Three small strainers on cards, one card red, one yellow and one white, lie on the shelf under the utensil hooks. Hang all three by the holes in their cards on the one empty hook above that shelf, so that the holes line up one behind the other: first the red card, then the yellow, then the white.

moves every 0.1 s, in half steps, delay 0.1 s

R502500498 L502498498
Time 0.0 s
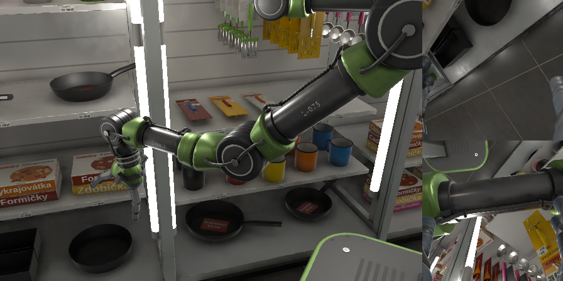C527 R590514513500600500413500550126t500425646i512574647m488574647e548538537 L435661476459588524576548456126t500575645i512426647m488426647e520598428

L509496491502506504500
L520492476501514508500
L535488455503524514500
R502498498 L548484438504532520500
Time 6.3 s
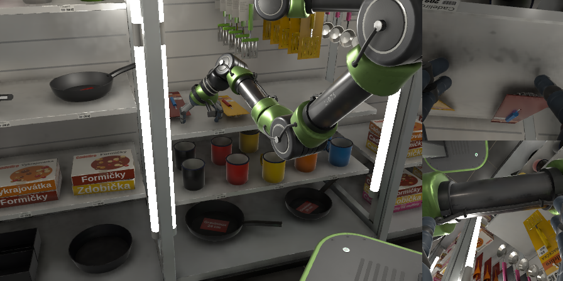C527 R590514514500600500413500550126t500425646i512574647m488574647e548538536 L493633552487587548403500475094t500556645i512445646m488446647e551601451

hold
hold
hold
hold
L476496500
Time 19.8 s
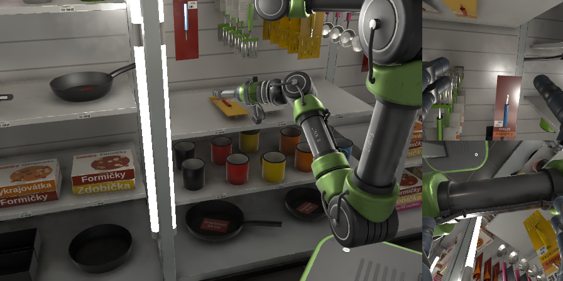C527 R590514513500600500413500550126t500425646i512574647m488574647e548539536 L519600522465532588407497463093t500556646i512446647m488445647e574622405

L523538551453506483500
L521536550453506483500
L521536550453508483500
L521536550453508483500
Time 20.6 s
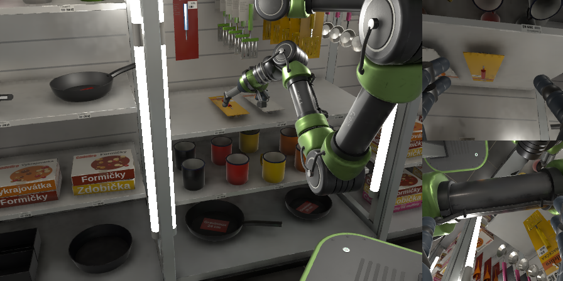C527 R590514514500600500413500550126t500425646i512574647m488574647e548538536 L527614539482578560404499472093t500556646i512446647m488445647e568614436

hold
hold
L500500498
hold
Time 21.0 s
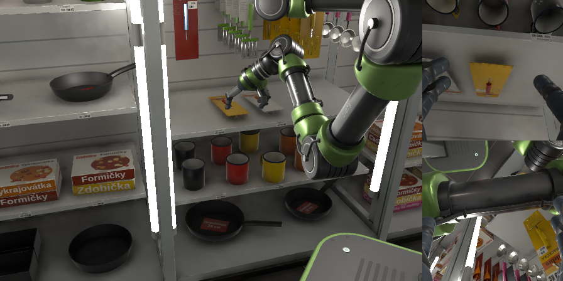C527 R590514514500600500413500550126t500425646i512574647m488574647e548538536 L529617542486585551403499474093t500556646i512446647m488445647e567610443

hold
L496510520498500498500
L490520541
L484530563496500498500
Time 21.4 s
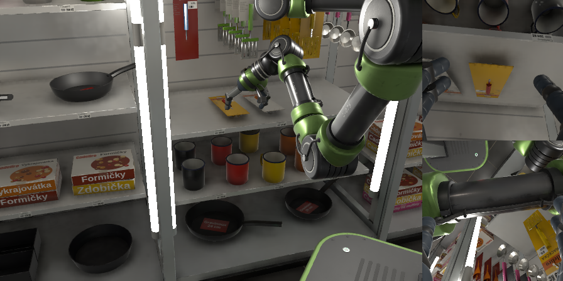C527 R590514514500600500413500550126t500425646i512574647m488574647e548538536 L528618544486585551403500474093t500556646i512446647m488445647e567610443

L483536569496498498500
L484536561
L487536547498500500500
L491536533
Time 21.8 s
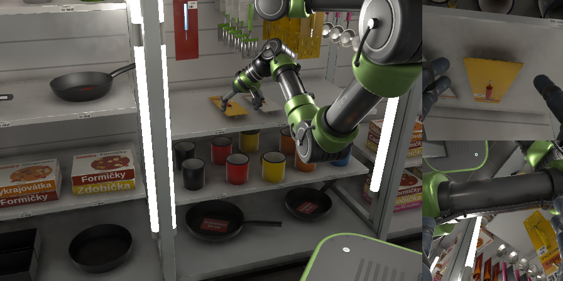C527 R590514514500600500413500550126t500425646i512574647m488574647e548538536 L525624555487587548404501473093t500556646i512446647m488445647e565604451

L493536525500500500500
L494538521
L494536520
L497526514
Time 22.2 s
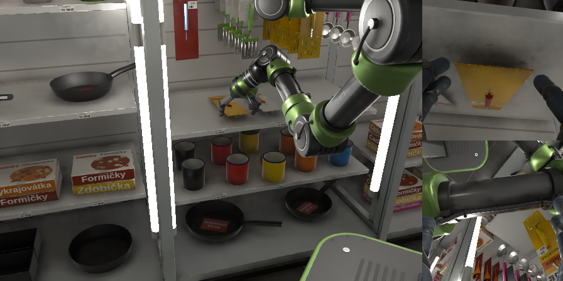C527 R590514514500600500413500550126t500425646i512574647m488574647e548538536 L524631559487587548404500474093t500556646i512446647m488445647e565602454

hold
hold
hold
Lt500496500i500504500m500504500
Li500505500
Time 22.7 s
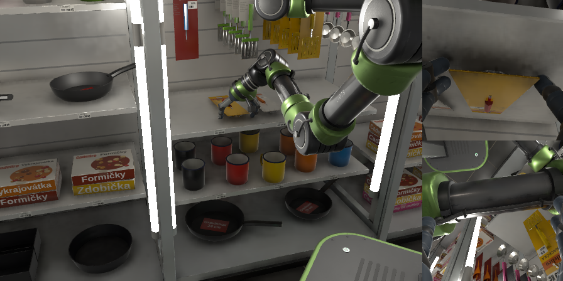C527 R590514514500600500413500550126t500425646i512574647m488574647e548538536 L524633561487587548404501474093t500556646i512445647m488445647e564601455

Lt500495500i500505500m500504500
Lt500495500i500506500m500505500
Lt500495500i500506500
Lt500495500i500506500m500505500
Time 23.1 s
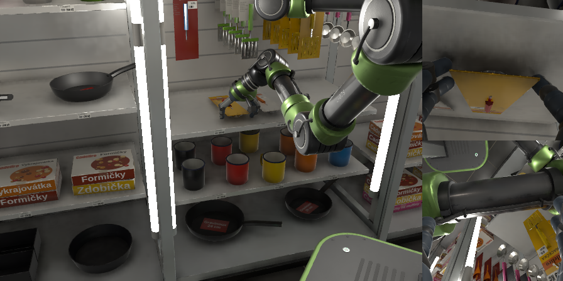C527 R590514514500600500413500550126t500425646i512574647m488574647e548538536 L524633561487587548404501474084t500550646i512449646m488450647e564601455

Lt500495500i500506501m500505500
Lt500495500i500506501m500505500
Lt500500499m500505500
Lt500501500i500505500m500499500
